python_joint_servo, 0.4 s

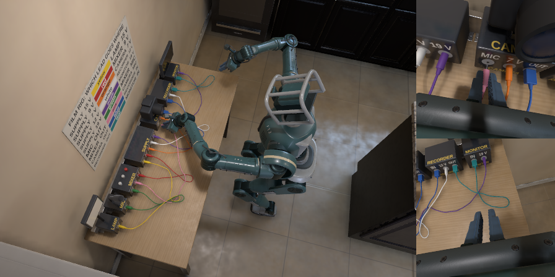R joints 113 82 -92 128 -102 79 48, 443 -333 982, 61 0 -79, -1 -100 0, 12. L joints 93 11 -109 69 -126 53 76, 683 37 829, 71 -3 -70, -4 -100 0, 11. Torso joints 269. Base. Camera 239 851 2429, 10 -44 -89, -97 -25 2
right.servo_j([1.970, 1.434, -1.603, 2.234, -1.780, 1.373, 0.831])
right.gripper.move(0.012)
left.servo_j([1.629, 0.199, -1.907, 1.212, -2.197, 0.926, 1.319])
left.gripper.move(0.011)
torso.move(0.269)
base.move(0.000, 0.000, 0.000)

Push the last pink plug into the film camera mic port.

right.servo_j([1.969, 1.433, -1.603, 2.233, -1.780, 1.372, 0.830])
left.servo_j([1.615, 0.172, -1.899, 1.134, -2.172, 0.901, 1.269])
left.gripper.move(0.000)
